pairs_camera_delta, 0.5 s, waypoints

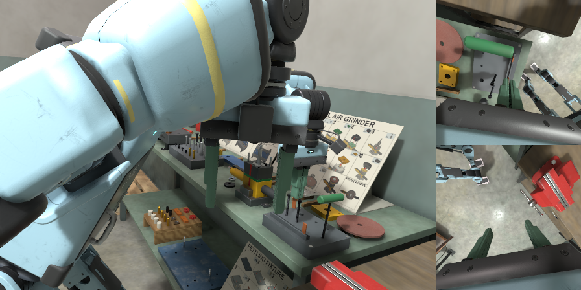R 32 62 380, -7 97 23, 100 8 -2, 68. L 189 113 773, -6 97 24, -88 6 -47, 2. Base. Camera 407, 7 -97 -24

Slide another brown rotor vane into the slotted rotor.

R: position x=+0 y=+0 z=+1 | L: position x=-21 y=-79 z=+56 rotation rx=-1.4 ry=+23.7 rz=+5.8 grip=-1 | base forward=+0 left=+0 turn_left=+0.0
